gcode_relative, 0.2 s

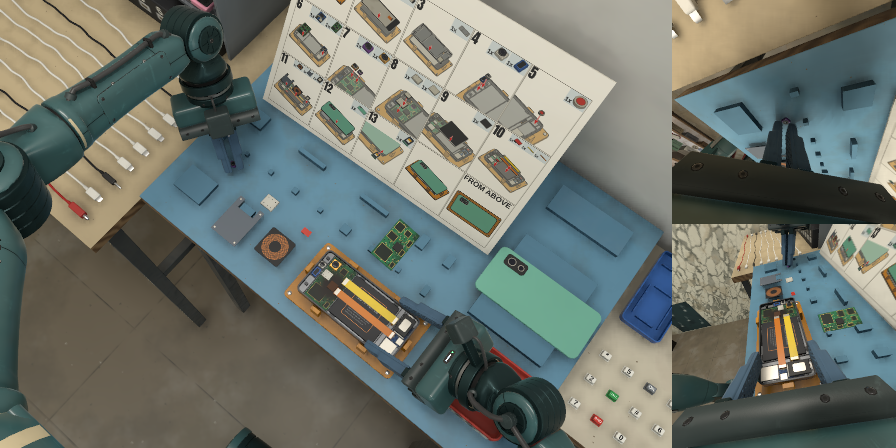R 430 75 42, 1 84 -55, 100 0 2, 64. L 482 411 19, -23 -36 -90, 84 -55 0, 7. Base. Camera 260 39 861, 27 21 -94, 63 -78 1

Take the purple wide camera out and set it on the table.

T1 G91 G1 X0.0 Y0.0 Z0.0 A0.0 B0.0 C0.0 S63.7
T2 G91 G1 X-0.2 Y-0.3 Z1.1 A0.0 B0.0 C0.0 S9.6
